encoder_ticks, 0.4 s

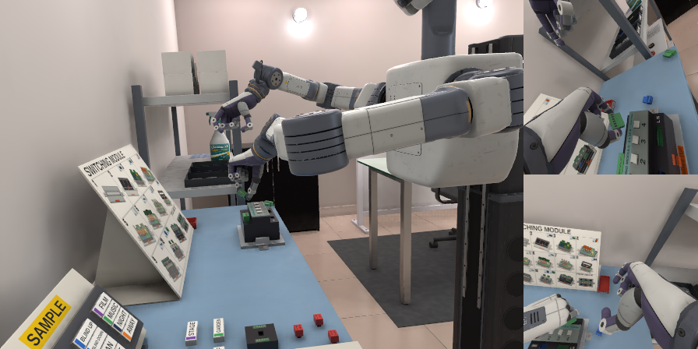R joints 120 82 -103 120 -95 59 -113, 516 -298 274, 12 48 -87, 97 -25 0, 33, tips 15 13 110, 15 80 111, 7 43 74, -9 40 66, -22 39 60. L joints 82 9 -91 101 42 -55 44, 499 -183 119, 25 -12 -96, -49 84 -23, 17, tips 16 -24 124, 15 -68 125, 7 -45 63, -10 -42 57, -21 -41 51. Torso joints 635. Base. Camera 560 860 351, -11 -98 -18, -99 12 -6
3413,2976,872,3410,969,2717,760,33,15,13,110,15,80,111,7,43,74,-9,40,66,-22,39,60,2982,2146,1018,3197,2531,1427,2550,17,16,-24,124,15,-68,125,7,-45,63,-10,-42,57,-21,-41,51,635,0,0,2048

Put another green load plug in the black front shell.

3413,2976,871,3410,968,2717,760,33,15,13,110,15,80,111,7,43,74,-9,40,65,-21,39,60,3053,2110,928,3320,2383,1338,2490,2,17,-41,120,18,-51,120,7,-45,63,-10,-44,56,-21,-41,51,635,0,0,2048
